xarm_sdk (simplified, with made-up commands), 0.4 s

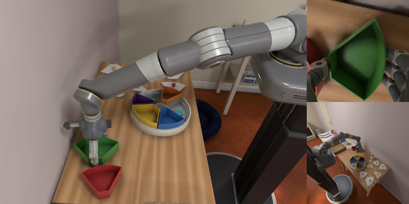R 730 262 46, 0 0 -100, 25 -97 0, 104, tips 0 -66 176, 30 58 178, 0 62 178, -30 58 178. Camera 493 829 812, 4 -76 -65, -99 -13 9
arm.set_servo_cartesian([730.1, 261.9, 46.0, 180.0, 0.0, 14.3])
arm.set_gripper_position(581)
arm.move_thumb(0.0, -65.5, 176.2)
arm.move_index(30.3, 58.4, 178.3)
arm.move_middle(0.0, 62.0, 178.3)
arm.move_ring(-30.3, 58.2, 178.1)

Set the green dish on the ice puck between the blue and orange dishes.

arm.set_servo_cartesian([724.9, 256.8, 74.0, 180.0, 0.1, 12.8])
arm.set_gripper_position(498)
arm.move_thumb(0.0, -55.6, 176.1)
arm.move_index(30.3, 49.7, 178.3)
arm.move_middle(0.0, 57.5, 178.3)
arm.move_ring(-30.3, 52.7, 178.0)
